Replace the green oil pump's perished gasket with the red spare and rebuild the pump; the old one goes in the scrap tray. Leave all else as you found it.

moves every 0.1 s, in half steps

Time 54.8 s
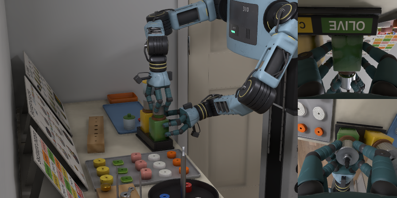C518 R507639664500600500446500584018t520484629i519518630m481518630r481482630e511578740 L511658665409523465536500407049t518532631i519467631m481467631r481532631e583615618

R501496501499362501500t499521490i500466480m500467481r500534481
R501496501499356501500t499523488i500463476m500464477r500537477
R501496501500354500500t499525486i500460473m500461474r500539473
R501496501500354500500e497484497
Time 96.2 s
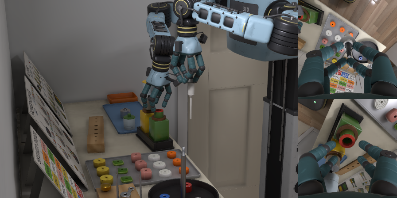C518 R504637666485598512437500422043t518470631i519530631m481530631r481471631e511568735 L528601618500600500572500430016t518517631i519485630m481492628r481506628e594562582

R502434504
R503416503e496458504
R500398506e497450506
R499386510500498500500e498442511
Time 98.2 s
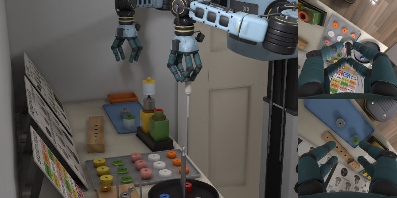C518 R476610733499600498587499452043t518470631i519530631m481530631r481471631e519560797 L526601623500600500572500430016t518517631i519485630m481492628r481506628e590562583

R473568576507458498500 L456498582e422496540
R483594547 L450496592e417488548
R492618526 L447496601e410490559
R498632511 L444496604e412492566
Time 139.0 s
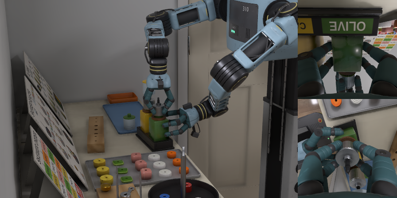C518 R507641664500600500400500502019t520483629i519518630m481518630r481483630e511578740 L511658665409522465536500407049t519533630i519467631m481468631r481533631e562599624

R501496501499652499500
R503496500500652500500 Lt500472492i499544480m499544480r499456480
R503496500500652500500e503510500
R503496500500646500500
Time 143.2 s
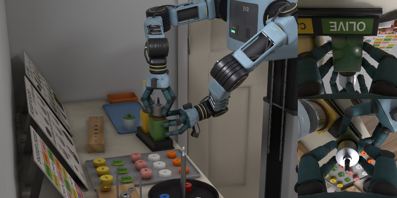C518 R507641664500600500593500464038t519473631i519527632m481527631r481473632e510573739 L511658665409522465536500407049t519533630i519467631m481468631r481533631e562599624

R503500500500506500500t499511501i500488500m500488500r500512500
R503500500500508500500t500504500i500497499m500496499r500503499
R501500501500518500500t500509497i500486495m500486496r500514495
R501500501500552500500t500519491i500470485m500471486r500530485e500498497
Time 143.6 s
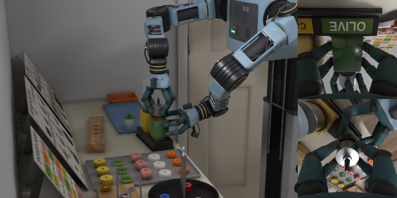C518 R507641664500600500592500461025t519479631i519520631m481520631r481480631e510573739 L511658665409522465536500407049t519533630i519467631m481468631r481533631e562599624

R501498501500594500500t500529485i500458473m500459474r500542474
R501498501500626500500t500523489i500465480m500466481r500534481
R501496501500642500500m500468482
R501496501500648500500t499523489i500462477m500464478r500537477e501506499
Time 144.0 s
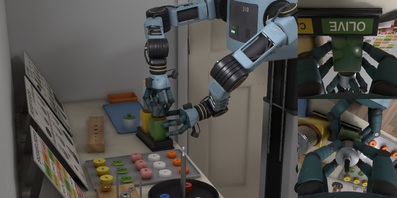C518 R507641664500600500565500424019t520483629i519518630m481517630r481482630e510574739 L511658665409522465536500407049t519533630i519467631m481468631r481533631e562599624

R501498501500652500500t499525487i500459473m500461474r500541473
R501498501500652500500
R503498503500652500500e501506499
R503496503500652500500
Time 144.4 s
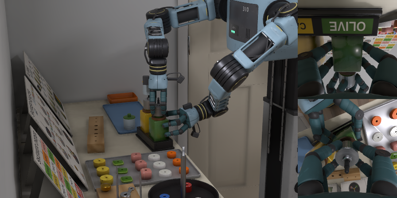C518 R507641664500600500482500402018t520483629i519518630m481517630r481482630e510575739 L511658665409522465536500407049t519533630i519467631m481468631r481533631e562599624

R503496503500652500500
R503498500500652500500
R503498500500652500500e503510500
R503496500499652499500
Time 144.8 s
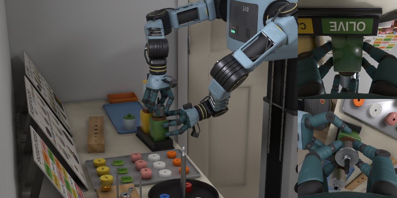C518 R507641664500600501417500445018t520484629i519517630m481517630r481482630e510577739 L511658665409522465536500407049t519533630i519467631m481468631r481533631e562599624

R503498500499652501500
R503498500499652501500e503512500
R503498500499652501500
R503496500499652499500
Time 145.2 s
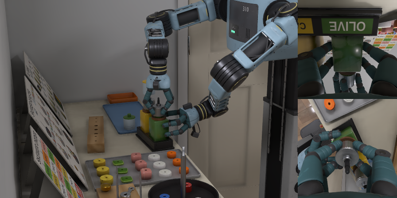C518 R507641664500600500402500521018t520484629i519517630m481517630r481482630e511578740 L511658665409522465536500407049t519533630i519467631m481468631r481533631e562599624

R501498501499652499500e503514503
R501498501500652500500
R501498501499646501500
R503496500499608501500
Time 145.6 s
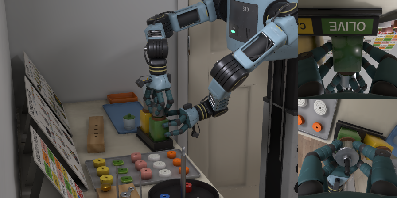C518 R507641664500600500447500585018t520484629i519517630m481517630r481482630e511581740 L511658665409522465536500407049t519533630i519467631m481468631r481533631e562599624

R503496500499564501500
R503496500500528500500
Rt498522490i501462476m501464477r501538476
Rt498516493i502469483m502471484r502531483
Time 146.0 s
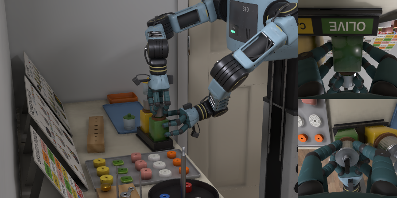C518 R507641664500600500473500596018t520484629i519518630m481517630r481482630e512582740 L511658665409522465536500407049t519533630i519467631m481468631r481533631e562599624

Rt498518492i502466480m502468481r502534480
Rt499515494i501472486m501473487r501529486
R501496501499498501500t500506498i500490496m500490496r500510496
R501496501499496501500t500499500i500501500m500501500r500499500
R501498501500492500500t500497500i500503500m500503500r500497500
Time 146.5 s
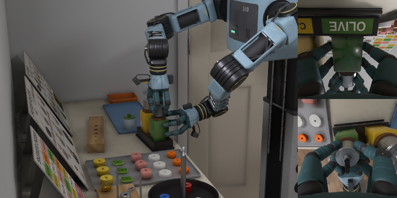C518 R507641664500600500472500596022t520482630i519520630m481519630r481480630e512582740 L511658665409522465536500407049t519533630i519467631m481468631r481533631e562599624

R501498501500484500500t500495500i500504500m500504500r500495500e497490497
R501498501500448500500t499493501i500507500m500507500r500493500
R501498501500408500500t499492501i500507500m500508500r500494500
R501500501500374500500t498496501i500504500
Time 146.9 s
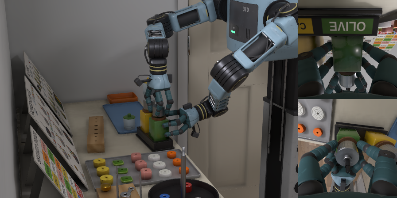C518 R507641664500600500453500588035t520475630i519526631m481525631r481474631e511581740 L511658665409522465536500407049t519533630i519467631m481468631r481533631e562599624

R501500501500358500500m500502500e497484497
R501498501500350500500
R501498501500348500500
R501498501500348500500
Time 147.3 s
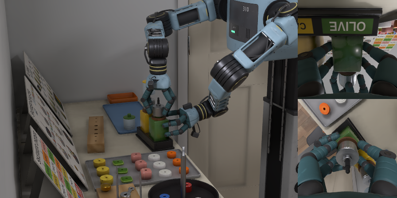C518 R507641664500600500402500521038t518473631i519527631m481528631r481473631e511578740 L511658665409522465536500407049t519533630i519467631m481468631r481533631e562599624

R501500501500348500500e497486497
R501500501500348500500
R503498500500348500500
R501498501500348500500
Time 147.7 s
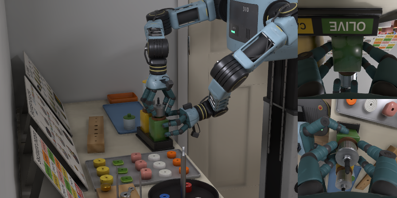C518 R507641664500600500412500453038t518473631i519527631m481527631r481473631e510576740 L511658665409522465536500407049t519533630i519467631m481468631r481533631e562599624

R501498501500348500500e498488496
R501498501500348500500
R501498501500348500500
R503500500500348500500
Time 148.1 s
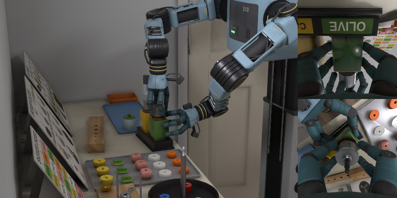C518 R507641664500600500483500401038t518473631i519527631m481527631r481472631e510575740 L511658665409522465536500407049t519533630i519467631m481468631r481533631e562599624

R501500501500348500500e500492494
R501500501500348500500
R501498501500348500500
R501498501500348500500e498488496
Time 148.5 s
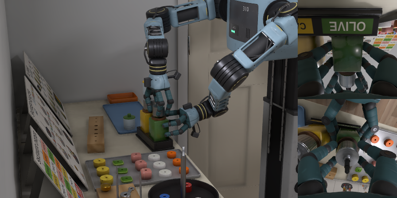C518 R507641664500600500559500419038t518473631i519527631m481527631r481472631e510574739 L511658665409522465536500407049t519533630i519467631m481468631r481533631e562599624

R501498501501356501500
R501498501500394503500
R503498500500438500500
R501498501500472500500
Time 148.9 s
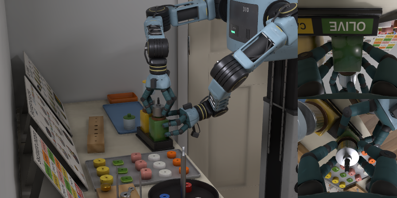C518 R507641664500600500592500462038t518473631i519527631m481527631r481472631e510572739 L511658665409522465536500407049t519533630i519467631m481468631r481533631e562599624

hold
hold
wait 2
R501500501500502500500t500505500i500495500m500495500r500505500
R504500501500506500500t500511500i500489500m500489500r500511500
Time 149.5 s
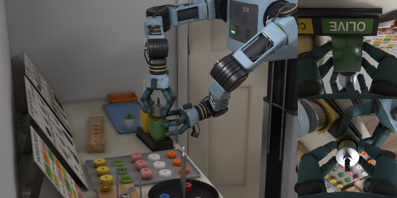C518 R507641664500600500593500464038t518473631i519527631m481527631r481473631e510572739 L511658665409522465536500407049t519533630i519467631m481468631r481533631e562599624

R504500501500508500500t500510500i500489500m500489500r500511500
R504500501499518501500t500503499i500495499m500495499r500505499
R501500501499552501500t500510496i500484494m500484494r500515494
R501500501500594500500t500518492i500473487m500473487r500527487
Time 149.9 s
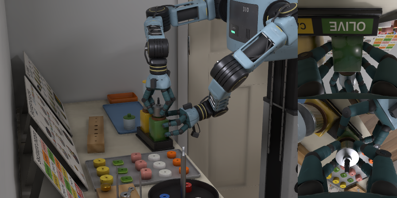C518 R507641664500600500590500456022t518480631i519519631m481519630r481481630e510573739 L511658665409522465536500407049t519533630i519467631m481468631r481533631e562599624

R501498501500626500500t500520491i500471485m500471485r500529485e501504499
R501498501500642500500t500521490i500469483m500469483r500531483
R503498500500648500500t500523488i500465479m500466479r500534479
R503498500500650500500t499525486i500462475m500463476r500537476e503508497
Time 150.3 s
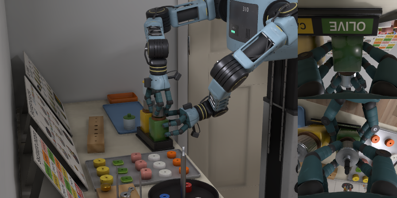C518 R507642664500600500541500409019t519483629i519518630m481517630r481483630e510574739 L511658665409522465536500407049t519533630i519467631m481468631r481533631e562599624

R501498501500652500500t499525487
R501498501500652500500
R501498501500652500500e501508501
R501498501500644500500
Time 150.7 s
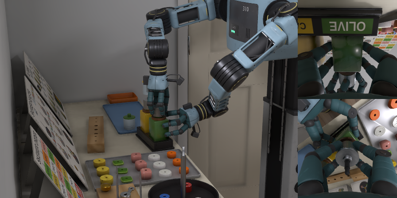C518 R507642664500600500463500407018t519483629i519517630m481517629r481483629e510576739 L511658665409522465536500407049t519533630i519467631m481468631r481533631e562599624

R501496501499608501500
hold
hold
R503496500499510499500t499522489i500465479m500466479r500534479
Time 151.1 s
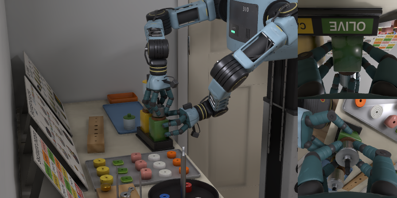C518 R507642664499600500425500433018t519483629i519517630m481517629r481483629e510576740 L511658665409522465536500407049t519533630i519467631m481468631r481533631e562599624

Rt499517493i500472486m500473486r500527486
Rt499516493i501473486m501474487r501526487
R503496500500502500500
R503496500500514500500
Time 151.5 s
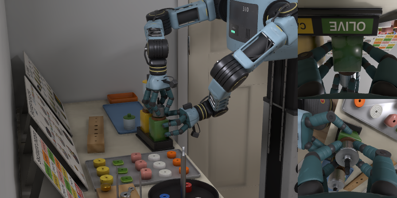C518 R507642664500600500424500435019t519483629i519518630m481517630r481482630e510576740 L511658665409522465536500407049t519533630i519467631m481468631r481533631e562599624

R503496500500526500500
R501496501500538500500
R501496501500544500500
R501496501500546500500t499520491i501469483m501470483r501530483
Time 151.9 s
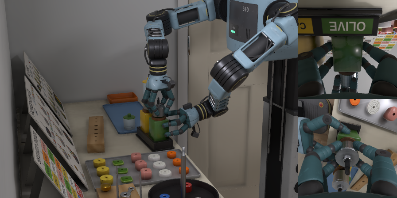C518 R507642664500600500415500448019t519483629i519518630m481517630r481482630e510577740 L511658665409522465536500407049t519533630i519467631m481468631r481533631e562599624

R501496501500546500500t499517493i501473486m501474486r501527486e500498500
R503496500500546500500i501473486m501474487r501526487
R503496500500546500500i501473486m501474487r501526487
R503496500500546500500
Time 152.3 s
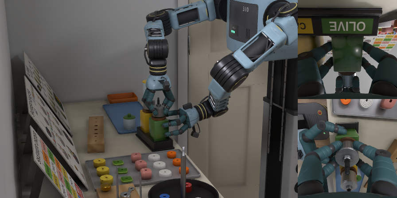C518 R507642664500600500405500470019t519483629i519518630m481517630r481482630e511577739 L511658665409522465536500407049t519533630i519467631m481468631r481533631e562599624

R501496501499546501500t499520491i501469483m501470483r501530483
R501496501499546501500t499522489i501466479m501466479r501534479
R501496501499546501500t499525487i501462475m501463476r501537476
R501496501500546500500i501463475m501463476r501537476
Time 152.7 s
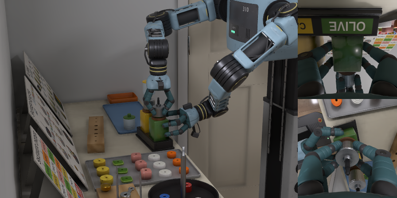C518 R507642664500600500400500493018t519483629i519517630m481517629r481483629e511578740 L511658665409522466535500406049t519533630i519467631m481468631r481533631e562599624

R501496501500546500500i501463476m501463476r501537476 Li501545479r501456479
R501498501500498500500i501463476m501463476r501537476 L501498501500500500500
hold
hold
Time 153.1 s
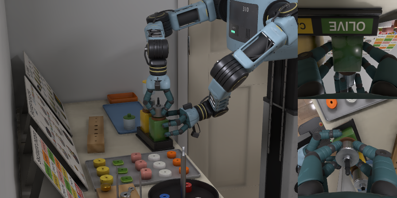C518 R507642664500600500400500502018t519483629i519517630m481517629r481483629e511579740 L511658665409522466535500406049t519533630i519467631m481468631r481533631e562599624

hold
hold
R501498501500512500500t499524488i501462475m501464476r501537476
R503498503499526501500i501462475m501464476r501537476
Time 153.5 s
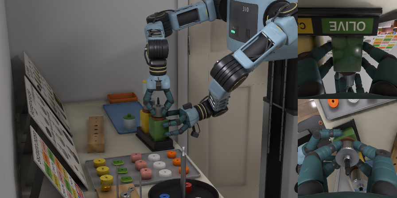C518 R507642664500600500400500500018t520483629i519517630m481517629r481483629e511579740 L511658665409522465536500407049t519533630i519467631m481468631r481533631e562599624

R503498503497526500500i501463475m501464476r501537476
Rt498522490i501465479m501466479r501534479
Rt498523489i501464478m501465478r501535478
R501498501500504500500t499524488i501463476m501463476r501537476
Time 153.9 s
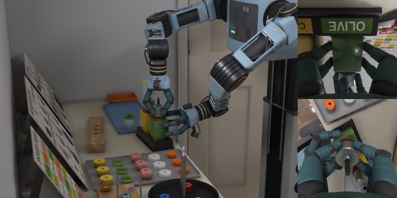C518 R507642664500600499400500510018t519483629i519517629m481517629r481483629e511579740 L511658665409522466534499406049t519533630i519468631m481468631r481533631e562598624

Ri501463476m501463476r501537476
Ri501463476m501463476r501537476
Rt499519492i501471484m501471484r501529484
Rt500507498i500489496m500489496r500511496
Rt500499500i500501500m500501500r500499500
Rt500497500i500503500m500503500r500497500
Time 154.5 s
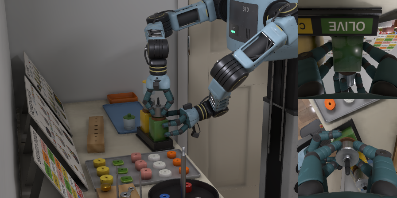C518 R507642664500600500400500510021t519481630i519518630m481519630r481482630e511579740 L511658665409522466534499406049t519533630i519468631m481468631r481533631e562598624

R503498503t500496500i500504500m500504500r500495500
Rt499493501i500507501m500507501r500493501
Rt499492501i500508501m500508501r500492501
Rt500495501m500505501
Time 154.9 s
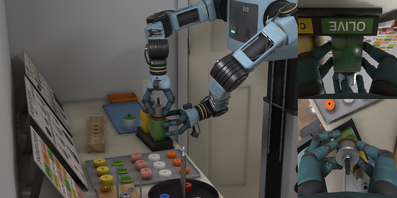C518 R507642664500600500401500511035t519474631i519525631m481525631r481475630e511579740 L511658665409522466535500406049t519533630i519467631m481468631r481533631e562599624

Rt500499500i500503500r500498500
R501498501
R501494501
R501482501
R503468500
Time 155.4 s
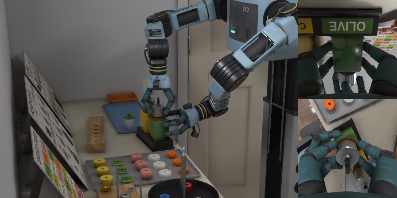C518 R507641664500600500401500511039t519473631i519528631m481527631r481473631e511579740 L511658665409522466535500406049t519533630i519467631m481468631r481533631e562599624

R503450500
R501434501e493466499
R501412501
R503396503
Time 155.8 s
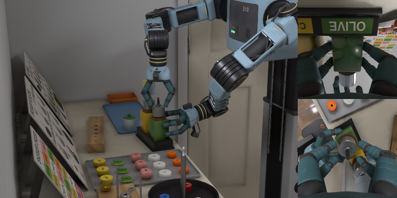C518 R507632664500600499401500511039t519473631i519528631m481527631r481473630e510575741 L511658665409522466535500406049t519533630i519467631m481468631r481533631e562599624

R499384507
R494386516500498500500
R483402533500482500500
R471424555501460499500
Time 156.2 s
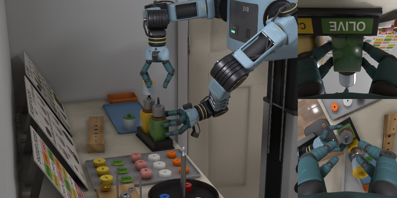C518 R506615666499600499400500509039t519473631i519528631m481527631r481473630e508567742 L511658665409522466535500406049t519533630i519467631m481468631r481533631e562599624

R454452582503432500500
R442474601503408500500e491484592
R432488614501388501500
R428496622501374501500
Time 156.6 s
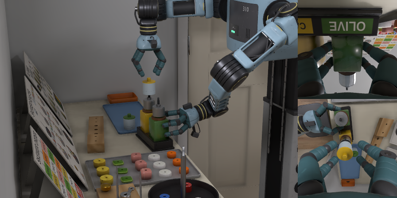C518 R497609679500600499405499469039t519473631i519528631m481527631r481473630e507565755 L511658665409522466535500406049t519533630i519467631m481468631r481533631e562599624

R427500626501370501500
R427502626503370500500
R432508620503380500500
R438520608503396500500
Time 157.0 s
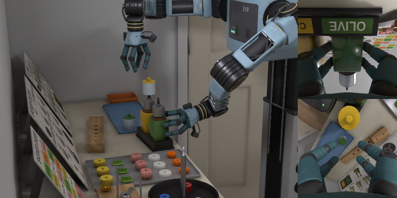C518 R486609697500600499446499416039t519473631i519528631m481527631r481473630e508565770 L511658665409522466535500406049t519533630i519468631m481468631r481533631e562599624

R451542585501426501500
R464568562501456501500e514520543
R479598538e509528522
R491618519
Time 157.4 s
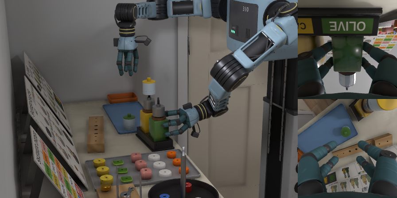C518 R479616708500600499474499403039t519473631i519528631m481527631r481473630e510568779 L511658665409522465535499406049t519533630i519468631m481468631r481533631e562599624

R497630509
R503630503
R504620501
R503604500
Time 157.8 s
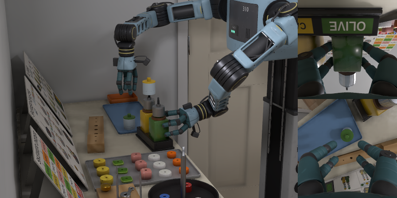C518 R478635709500600500476500403039t519473631i519528631m481528631r481473630e511575778 L511658665409522466535499406049t519533630i519468631m481468631r481533631e562599624

R504584498
R504562498
R503538500
R503520500
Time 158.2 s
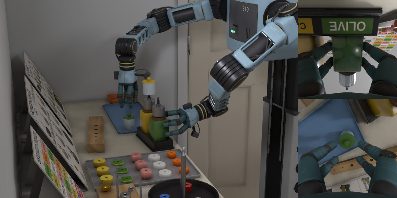C518 R478649709500600500476500403039t519473631i519528631m481528631r481473630e512580777 L511658665409522466535499406049t519533630i519468631m481468631r481533631e562599624

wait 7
R503498500
Li501545479m501544480r501456479
Li501545479m501544480r501456479
Li501545479m501544480r501456479
Li501544479m501544480r501456479
Li501544479m501544480r501456479
R503500500t500493500i500506500m500506500r500493500 Li501545479m501544480r501456479
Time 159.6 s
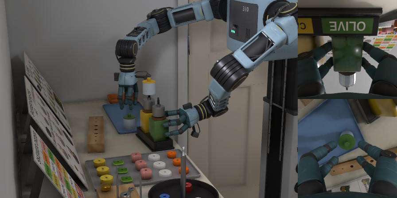C518 R478650709500600500476500403039t519473631i519528631m481528631r481473630e512580777 L511658665409522466535499406049t519533630i519467631m481468631r481533631e562599624

R503514500 Li501545479m501544480r501456479
R504530498 Li501545479m501544480r501455479
R504548501m500503500 Li501545479m501544480r501455479
R504560501e499518483 Li501545479m501544480r501456479
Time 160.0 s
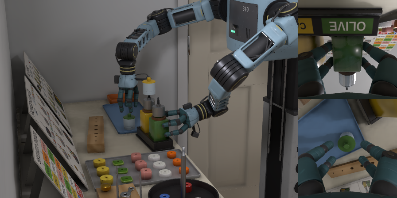C518 R478654709500600500476500403051t519466631i519533631m481533631r481466630e512581776 L511658665409522465535499406049t519533630i519468631m481468631r481533631e562599624

R504566501 Li501544479m501544480r501456479
R503568500 Li501544479m501544480r501456479
R503560500 Li501545479m501544480r501456479
R503550500 Li501545479m501544480r501456479
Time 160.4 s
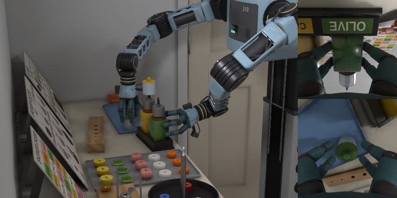C518 R479664709500600500476500403052t519466631i519534631m481534631r481466630e512585774 L511658665409522465535499406049t519533630i519468631m481468631r481533631e562599624

R501530501 Li501545479m501544480r501455479
R503516500 Li501545479m501544480r501456479
Li501545479m501544480r501456479
Li501544479m501544480r501456479
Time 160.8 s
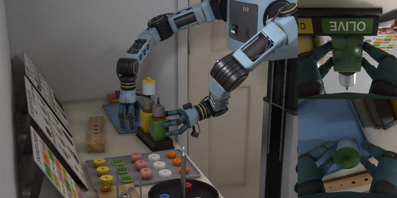C518 R479668709500600500476500403052t519466631i519534631m481534631r481466630e513586773 L511658665409522466535499406049t519533630i519468631m481468631r481533631e562599624

Li501544479m501544480r501456479
Li501545479m501544480r501456479
Rt500506500i500494500m500494500r500506500 Li501545479m501544480r501456479
R501498501t500512500i500488500m500488500r500512500 Li501545479m501544480r501456479
Rt500512500m500488500 Li501545479m501544480r501456479
